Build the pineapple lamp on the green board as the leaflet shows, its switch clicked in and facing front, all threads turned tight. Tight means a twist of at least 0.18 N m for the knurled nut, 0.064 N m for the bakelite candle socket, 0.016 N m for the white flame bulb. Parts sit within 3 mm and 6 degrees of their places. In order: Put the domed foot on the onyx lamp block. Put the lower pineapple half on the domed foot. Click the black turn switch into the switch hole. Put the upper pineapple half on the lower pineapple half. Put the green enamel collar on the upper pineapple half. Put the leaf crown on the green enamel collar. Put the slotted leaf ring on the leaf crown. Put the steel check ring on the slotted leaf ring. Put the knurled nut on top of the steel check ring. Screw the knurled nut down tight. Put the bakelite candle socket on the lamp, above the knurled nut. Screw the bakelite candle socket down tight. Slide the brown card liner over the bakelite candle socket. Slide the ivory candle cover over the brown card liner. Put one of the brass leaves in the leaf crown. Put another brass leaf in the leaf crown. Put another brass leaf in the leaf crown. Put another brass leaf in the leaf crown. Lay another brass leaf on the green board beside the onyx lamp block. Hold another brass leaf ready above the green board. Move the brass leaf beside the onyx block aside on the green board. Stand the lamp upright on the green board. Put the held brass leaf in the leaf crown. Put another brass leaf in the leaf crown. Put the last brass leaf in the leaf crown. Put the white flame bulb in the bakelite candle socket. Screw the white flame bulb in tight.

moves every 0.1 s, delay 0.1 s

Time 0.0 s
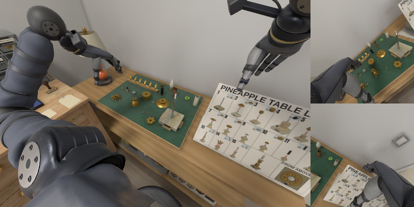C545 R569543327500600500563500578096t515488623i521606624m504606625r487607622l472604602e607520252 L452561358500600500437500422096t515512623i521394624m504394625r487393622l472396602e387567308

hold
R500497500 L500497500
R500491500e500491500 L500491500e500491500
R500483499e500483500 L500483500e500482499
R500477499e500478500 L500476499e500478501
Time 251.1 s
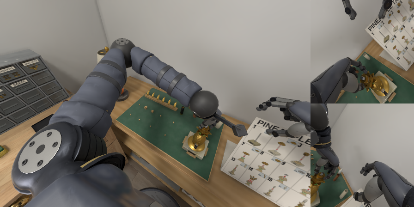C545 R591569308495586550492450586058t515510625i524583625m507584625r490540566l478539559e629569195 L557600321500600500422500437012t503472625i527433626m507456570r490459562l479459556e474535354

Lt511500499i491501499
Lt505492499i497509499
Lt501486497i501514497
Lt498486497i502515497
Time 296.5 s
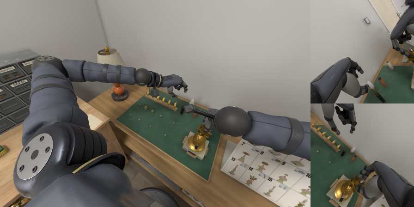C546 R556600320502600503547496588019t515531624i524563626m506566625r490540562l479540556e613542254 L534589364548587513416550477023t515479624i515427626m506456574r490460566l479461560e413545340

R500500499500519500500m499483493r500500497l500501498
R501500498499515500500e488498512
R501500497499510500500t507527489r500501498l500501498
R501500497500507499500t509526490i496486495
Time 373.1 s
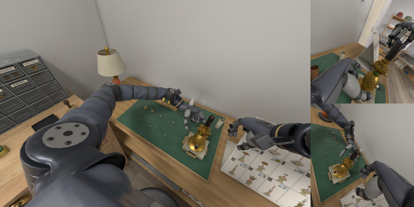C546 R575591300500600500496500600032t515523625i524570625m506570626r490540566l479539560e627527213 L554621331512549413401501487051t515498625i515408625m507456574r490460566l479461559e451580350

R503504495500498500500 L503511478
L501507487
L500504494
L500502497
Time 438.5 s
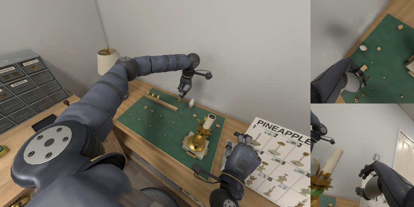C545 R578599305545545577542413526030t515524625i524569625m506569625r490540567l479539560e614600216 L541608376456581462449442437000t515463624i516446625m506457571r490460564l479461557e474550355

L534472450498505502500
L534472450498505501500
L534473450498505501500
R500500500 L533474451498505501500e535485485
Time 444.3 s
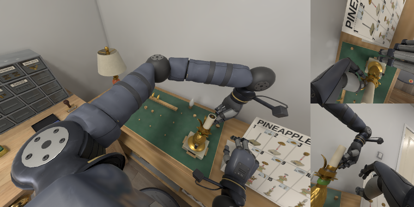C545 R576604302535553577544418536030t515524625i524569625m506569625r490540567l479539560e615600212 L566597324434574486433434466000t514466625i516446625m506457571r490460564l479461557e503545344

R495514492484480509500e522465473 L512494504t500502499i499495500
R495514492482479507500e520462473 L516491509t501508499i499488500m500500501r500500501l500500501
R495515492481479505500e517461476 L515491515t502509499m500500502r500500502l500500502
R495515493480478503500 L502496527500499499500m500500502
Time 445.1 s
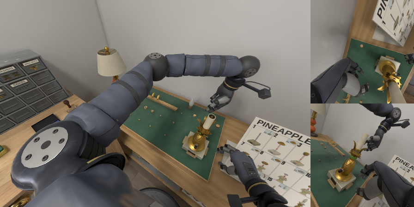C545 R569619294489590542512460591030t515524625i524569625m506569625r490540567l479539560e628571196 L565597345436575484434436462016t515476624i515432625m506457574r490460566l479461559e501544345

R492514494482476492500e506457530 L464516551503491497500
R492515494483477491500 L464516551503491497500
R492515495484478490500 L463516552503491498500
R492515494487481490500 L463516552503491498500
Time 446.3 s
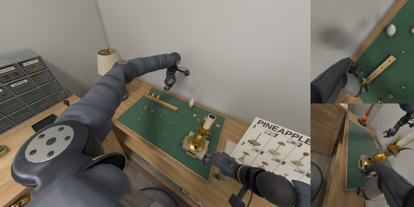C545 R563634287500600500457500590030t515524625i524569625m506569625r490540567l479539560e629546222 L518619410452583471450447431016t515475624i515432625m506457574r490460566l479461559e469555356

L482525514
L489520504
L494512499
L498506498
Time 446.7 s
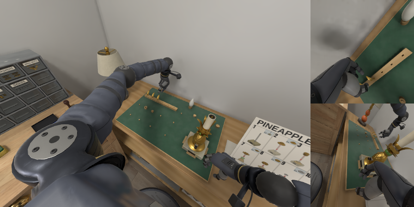C545 R563634287500600500457500590030t515524625i524569625m506569625r490540567l479539560e629546221 L511628415453583471452448430016t515475624i515432625m506457574r490460566l479461559e469560355

hold
hold
hold
hold
L500503500499499500500t500496500i500503500
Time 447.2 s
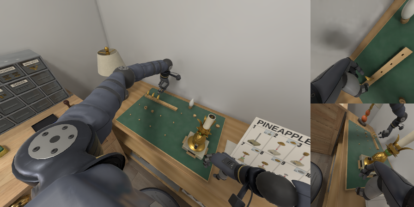C545 R563634287500600500457500590030t515524625i524569625m506569625r490540567l479539560e629546222 L511629415453583472451448429016t515475624i515432625m506457574r490460566l479461559e468561355

L499508499497498501500
L497514498497498502500
L496516498497499502500t499500500m500500499
L496513498t499500500m499500500
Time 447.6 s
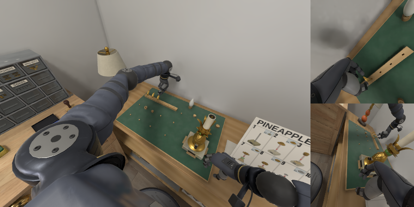C545 R563634287500600500457500590030t515524625i524569625m506569625r490540567l479539560e628546222 L510633414452581467454445430011t516472624i516434625m506457574r490460566l479461559e471563355

L498508498i500501500m500500499
L498504499m500500499r500500499l500500499
Lm500500501r500500501l501500500
Lt501499500m500499500r499500500
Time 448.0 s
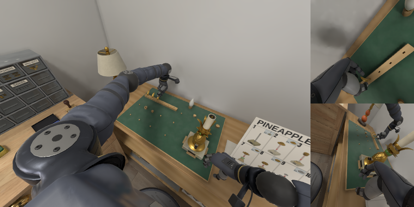C545 R563634287500600500457500590030t515524625i524569625m506569625r490540567l479539560e629546222 L509637414452581466454444431011t515472624i516435625m506457573r490460565l478461559e472565354

Li500501500m500500499r500500499l500500499
Lt500498500i499502500m500500501r500499500l500500501
Lt500496500i500504500r500500501l500500501
Li500504500
Lt500497500i501504500
Lt500497500i501504500
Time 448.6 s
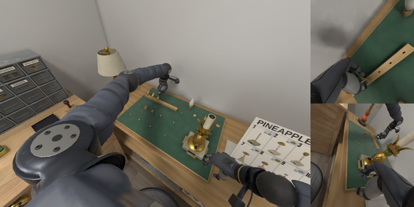C545 R563634287500600500457500590030t515524625i524569625m506569625r490540567l479539560e629546222 L509637414452581467454444431005t515468624i515439625m506457574r490460566l479461560e472565354

Li500504500
Lt500497500i500504500
Lt499497500i500504500
Lt500497500i501505500
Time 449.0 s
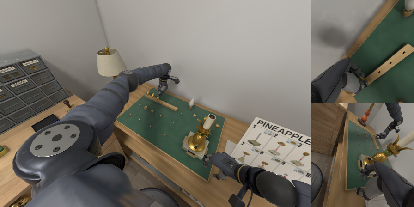C545 R563634287500600500457500590030t515524625i524569625m506569625r490540567l479539560e629546222 L509637414452581467454444431000t515465624i516443625m506457575r490460566l479461560e472565354

Lt500496500i501505500
Lt500499499i500502499m500500499r500500499
Lm500500498r500500498l500500499
Lt500499499i500500499l500500498
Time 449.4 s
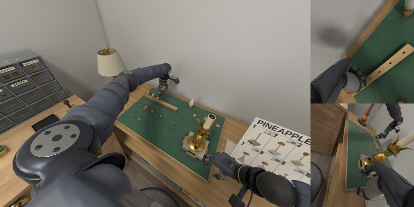C545 R563634287500600500457500590030t515524625i524569625m506569625r490540567l479539560e629546222 L509636414452581467454444431000t515464624i517447626m506457574r490460566l479461560e472565354

Lt500498500i500501500m500500498r500499498
hold
hold
hold
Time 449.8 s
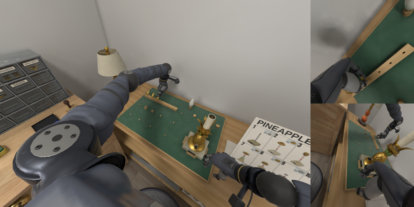C545 R563634287500600500457500590030t515524625i524569625m506569625r490540567l479539560e629546222 L509637414452581467454444431000t515464624i516446626m506457572r490459564l478461558e472565354

L501495501
L502489501
L506480499i501503499e500487502
L513472495500502500500e501482502
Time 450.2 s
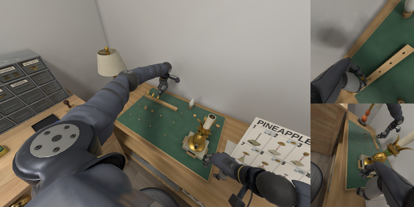C545 R563634287500600500457500590030t515524625i524569625m506569625r490540567l479539560e629546221 L509634414452581467454444431000t515464624i516446626m506457572r490459564l478461558e472564354

L525465487500507501500i500502499
L536463478499513501500t501498500
L544463472499520501500
L546465469499526501500
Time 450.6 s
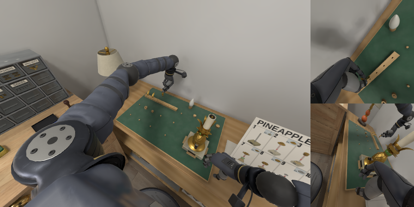C545 R563634287500600500457500590030t515524625i524569625m506569625r490540567l479539560e629546222 L519621409448581472448444436000t515464624i516447625m506457572r490459564l478461558e473556355

Re500499500 L545467468499530501500e517482497
L544468468499532501500
L545467467499533501500
L544468466499533501500
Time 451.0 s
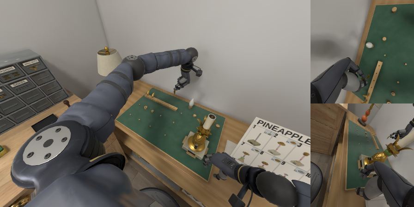C545 R563634287500600500457500590030t515524625i524569625m506569625r490540567l479539560e629546222 L539606397439580496427442464000t515464625i516446625m506457572r490459564l478461558e481549354

L541469464500533501500
L537471459500533501500e518484492
L532472454500533501500e514484493
L526475449500533501500e510485494
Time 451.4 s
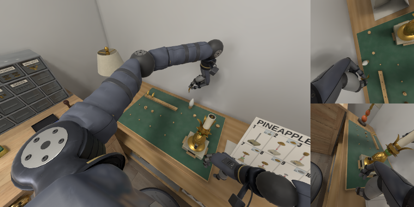C545 R563634287500600500457500590030t515524625i524569625m506569625r490540567l479539560e628546222 L557592382444578526419441504000t515464625i516446625m506457572r490459564l478461558e490543350

L519479444500533501500
L512484441500533501500
L505488439500533501500
L500490438500532501500
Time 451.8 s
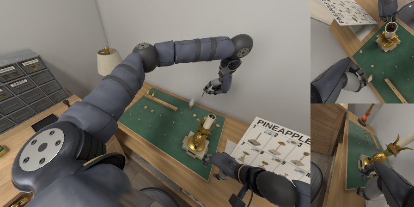C545 R563633287500600500457500590030t515524625i524569625m506569625r490540567l479539560e628546222 L567583359462577551433439542000t515464625i516446625m506457572r490459564l478461558e492537349

L496492437500532501500e502493498
L494494437500532501500e504493497
L494496439500528501500e509495495
L495499441500523501500
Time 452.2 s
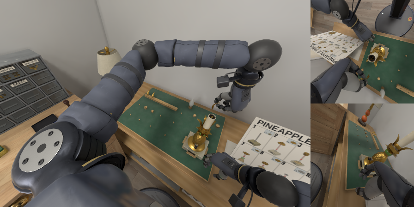C545 R563633287500600500457500590030t515524625i524569625m506569625r490540567l479539560e629546222 L567579332491576564462438568000t515464625i516446625m506457572r490459564l478461558e493535348

L495507451500516500500
L495516464500510500500
L495525484
L496529499499502500500
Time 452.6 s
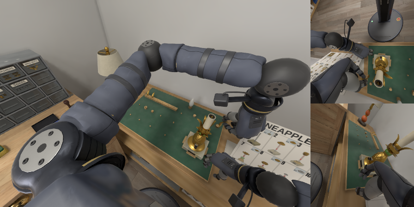C545 R563634288500600500457500590030t515524625i524569625m506569625r490540567l479539560e628546222 L565582311508575566481437575000t515464625i516446625m506457572r490459564l478461558e498535346

L497523506
L498514505
L499506503
hold
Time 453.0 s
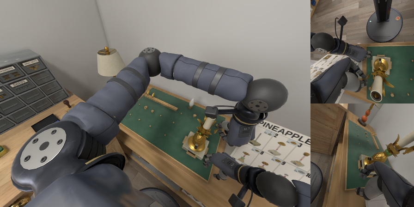C546 R563634287500600500457500590030t515524625i524569625m506569625r490540567l479539560e629546221 L564591311509576565483437576000t515464625i516446625m506457572r490459564l478461558e497541347

hold
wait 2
Lt499497499
hold
hold
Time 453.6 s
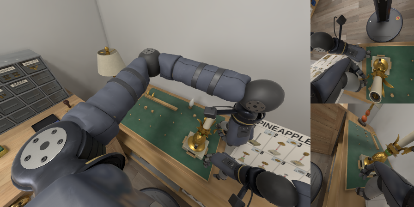C545 R563634287500600500457500590030t515524625i524569625m506569625r490540567l479539560e629546222 L564592312509576565483437576000t515463625i516446625m506457572r490459564l478461558e497541347

L500500500501494501500
L501501501503488501500
L501501502504485501500e509492494
L501501502504483501500
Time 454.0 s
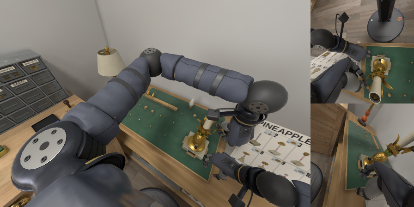C545 R563634287500600500457500590030t515524625i524569625m506569625r490540567l479539560e629546222 L564592312502575567477436573000t514463624i516446625m506457572r490459564l478461558e499540346

L501500503504481501500
L501501504504481501500
L502501503503482502500
L502501503503482502500t501498500
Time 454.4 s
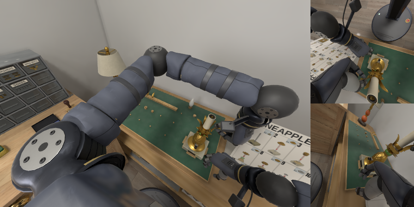C545 R563634287500600500457500590030t515524625i524569625m506569625r490540567l479539560e629546222 L564592313483570569459431560000t514463624i516446625m506457572r490459564l478461558e503538343

L501501503503484502500
L501501504503487502500
L501501503502491501500
L500500502501494501500
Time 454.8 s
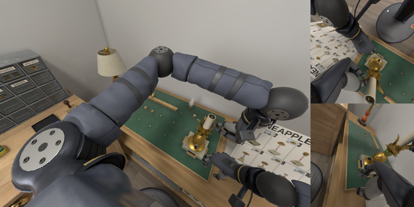C545 R563634287500600500457500590030t515524625i524569625m506569625r490540567l479539560e628546222 L564593315464567565449427546000t515463625i516446625m506457572r490459564l478461558e507538341

hold
L500500500500499500500
hold
hold
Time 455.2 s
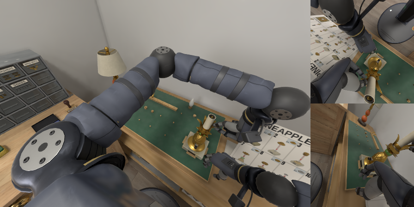C545 R563634287500600500457500590030t515524625i524569625m506569625r490540567l479539560e629546222 L564593315460566564447427542000t515463625i516446625m506457572r490459564l478461558e507538340

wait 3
L499501499500501500500
L499501499500502499500
L499502499
L499503500
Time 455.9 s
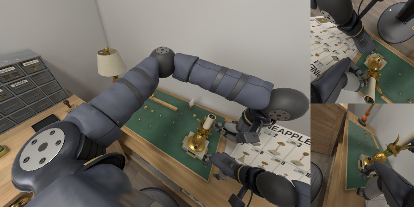C545 R563634287500600500457500590030t515524625i524569625m506569625r490540567l479539560e629546222 L563593315461566564447427543000t515463625i516446625m506457572r490459564l478461558e507538341

L500504500
L500503500
L500502500
hold
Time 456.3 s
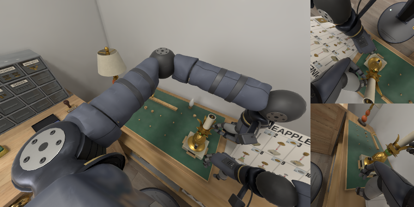C545 R563634287500600500457500590030t515524625i524569625m506569625r490540567l479539560e628546222 L563595315461566564447427543000t515463625i516446625m506457572r490459564l478461558e507539341

L500501500
hold
hold
hold
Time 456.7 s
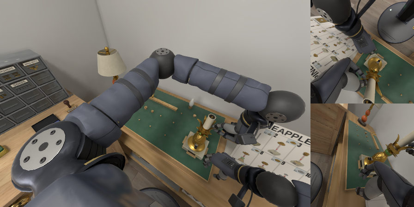C545 R563634287500600500457500590030t515524625i524569625m506569625r490540567l479539560e629546222 L564595315461566564447427543000t515463625i516446625m506457572r490459564l478461558e507539341

hold
L499502500
L499504500
L500505500
L500504500
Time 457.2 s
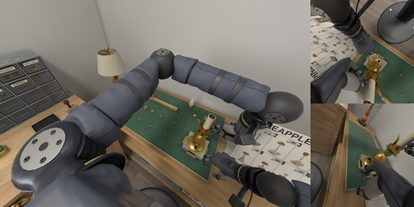C545 R563634287500600500457500590030t515524625i524569625m506569625r490540567l479539560e629546222 L563596315461566564447427543000t515463625i516446625m506457572r490459564l478461558e507539341

hold
L500501500
hold
hold
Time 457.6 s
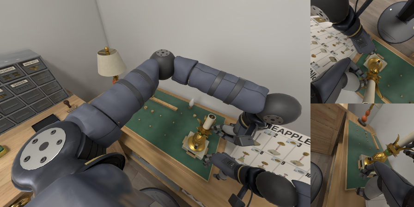C545 R563634288500600500457500590030t515524625i524569625m506569625r490540567l479539560e629546222 L563597315461566564447427543000t515463625i516447625m506457572r490459564l478461558e507540341

L501501499t500499499i500501500
L501502499t500499500i500499500
L501503499t500501500i500498500e502497498
L502503498t500502500i499497500e504499497
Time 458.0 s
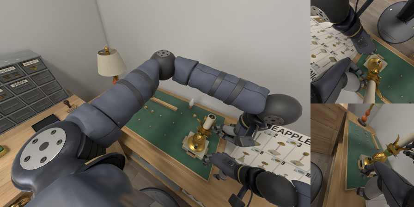C545 R563634287500600500457500590030t515524625i524569625m506569625r490540567l479539560e629546222 L564597315461566564447427543000t515464625i516447625m506457572r490459564l478461558e508540341

L506499493t500503499i499495500e508499494
L509495488t500505499i499492500m500500501r500500501
L509490486t501508498i499488500l500500501
R501499500 L504488488m500500502r500500502
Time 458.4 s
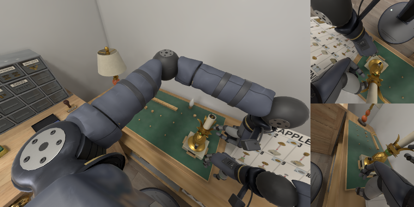C546 R563634287500600500457500590030t515524625i524569625m506569625r490540567l479539560e629546222 L566597312461566564447427543007t514471625i516442625m506457572r490459564l478461558e510539338

R502494503 L489488500500499500500t501503499
R505487508502502502500 L473489514500497500500t500500501l501500501
R509478513508508508500 L459489527499493499500t500498501
R512472516514513513500 L450489535499488498500e446492529
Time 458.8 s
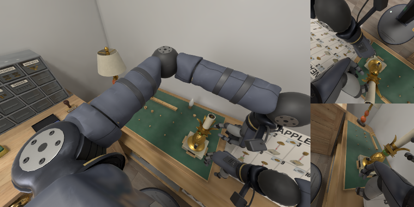C545 R564631289499600501458498591030t515524625i524569625m506569625r490540567l479539560e628544221 L562592312460566564446427542017t515476624i515432625m506456574r490459566l478461559e507537340

R514471515519516516500 L447489539499483497500t498501500r500501500
R515472515521517516500 L448489541499479497500
R514474514523516514500 L449491542499478497500r500501501
R512475514523515511500e490546462 L451493543500477497500
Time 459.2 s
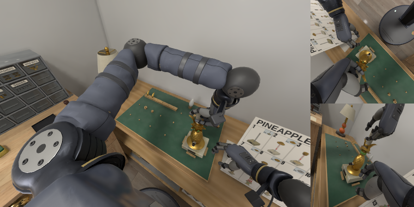C545 R569618297481594529482468593030t515524625i524569625m506569625r490540567l479539560e630557201 L540587327450569552435430530015t515475624i515432625m506456574r490460566l479461559e482535352

R512476514524514509500e486545472 L456496547500477496500i499500500
R512476514525514508500 L462499551501478496500
R511477514525513506500 L468503556501477497500
R511476515526512503500 L474507562501476497500e464506497
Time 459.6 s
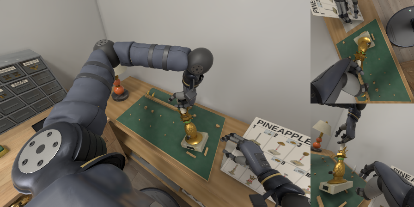C545 R574607304478575563507437577030t515524625i524569625m506569625r490540567l479539560e626576187 L520586345440573534424435507015t515475624i516433625m506456574r490460566l479461560e456537355

R511476516523511501500 L481512566502476496500
R510476516518509500500 L489515567503476496500i499498500
R509479513512506499500 L495518566503476497500i500499500
R507486509506502499500 L499519566503477497500
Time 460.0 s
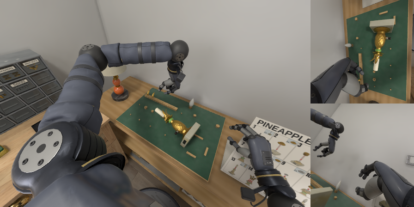C545 R579595311488550586518416552030t515524625i524569625m506569625r490540567l479539560e618593186 L511590372436576512424439478015t515475624i515432625m506456574r490460566l479461560e446541354

R504492505 L501520566504477497500
L501520566504477497500
L499522562504478497500e532509503
L497526556504481498500e535510501
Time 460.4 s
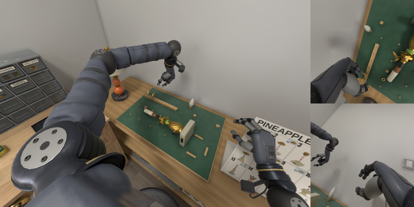C545 R581591314490546588518414547030t515524625i524569625m506569625r490540567l479539560e617595188 L511598400438578492434443450016t515475624i515431625m506456574r490460566l479461560e454545356

L494533547504484499500
L489543536504487499500
L485548523503491499500
L484544510502496499500
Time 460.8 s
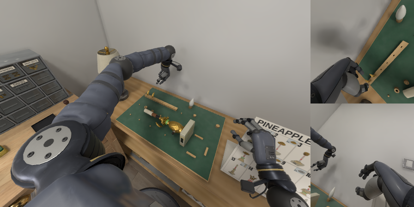C545 R581591314490546588518414547030t515524625i524569625m506569625r490540567l479539560e617595188 L507613420443580480449447432016t515475624i515431625m506456574r490460566l479461560e468552356

R499499500 L487534501502499500500
L492522498
L496513498
hold
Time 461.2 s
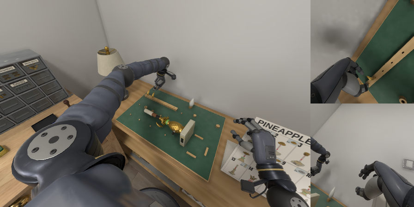C545 R581591314490546588518414547030t515524625i524569625m506569625r490540567l479539560e617594188 L502628422444580479452448429016t515475624i515431625m506456574r490460566l479461560e467560355

hold
L500500500
hold
hold
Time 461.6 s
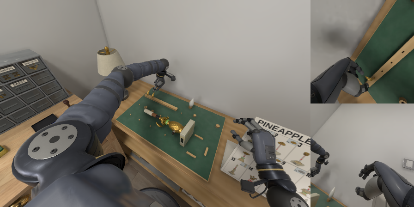C545 R581591314490546588518414547030t515524625i524569625m506569625r490540567l479539560e617594188 L501629422444581480451449429016t515475624i515431625m506456574r490460566l479461560e466560355

hold
hold
L499503499499499500500t500499500i500501500
L498508499497498501500t500498500i500502500r500500499
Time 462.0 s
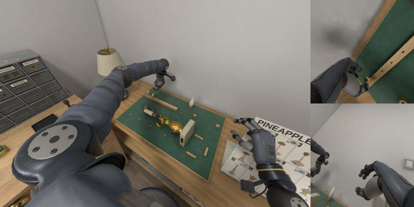C545 R581591314490546588518414547030t515524625i524569625m506569625r490540567l479539560e617595188 L501629422444581480451449429016t515475624i515431625m506456574r490460566l479461560e466560355

L496513499497498502500m500500499r500499498l500500499
L495516498497498502500t500499500m500500501r500499500l500501500
L495513498t500499500i500502500m500500499r500500499l500500499
L496508499t500498500i500502500m500500501r500500501l500500501
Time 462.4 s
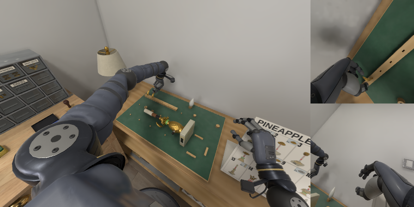C545 R581591314490546588518414547030t515524625i524569625m506569625r490540567l479539560e617595188 L500634421443578475455445430013t515473624i515433625m506457574r490459565l479461559e470564355

Lm500500499r499500500l500499500
L499501499m500500501r500500501l500500501
Lt500499500i500502500m500500499r500500499l500500499
Lt500501500i499500500m500500501r500500501l500501500
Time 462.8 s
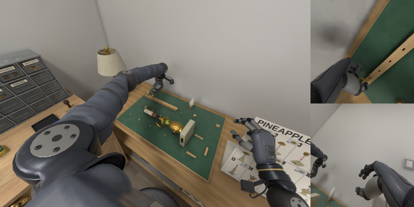C545 R581591314490546588518414547030t515524625i524569625m506569625r490540567l479539560e617595188 L499636421443578474455444430010t515471624i515435625m506457573r490460566l479461560e470565355

Lt500497500i500504500
Lt500496500i500505500r500500501
L500500500i501505500l501500500
Lt500496500i501505500
